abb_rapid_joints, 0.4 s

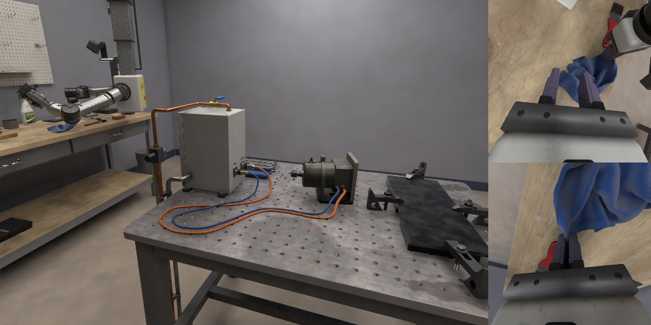R joints 86 -5 -86 95 -94 95 -1, 385 154 87, 0 0 -100, 98 19 0, 4. L joints 63 47 -41 89 116 -95 -59, 537 248 183, -15 -75 -64, -98 20 0, 34. Torso joints 282. Base. Camera -427 2515 443, -18 -93 -31, -98 19 0
T_ROB_R: MoveAbsJ [85.6,-4.9,-85.8,95.4,-94.0,95.0,-0.8], vmax, fine, tool0;
T_ROB_R: g_MoveTo 4.4;
T_ROB_L: MoveAbsJ [62.8,47.2,-40.9,89.1,116.4,-94.8,-58.6], vmax, fine, tool0;
T_ROB_L: g_MoveTo 33.9;
Set_torso [282.4];
Set_base [0.0,0.0,0.0];

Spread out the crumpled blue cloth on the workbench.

T_ROB_R: MoveAbsJ [93.3,-0.9,-81.1,89.6,-86.7,99.2,-14.9], vmax, fine, tool0;
T_ROB_R: g_MoveTo 0.0;
T_ROB_L: MoveAbsJ [63.1,47.1,-40.9,89.1,116.5,-95.0,-58.4], vmax, fine, tool0;
Set_torso [280.1];
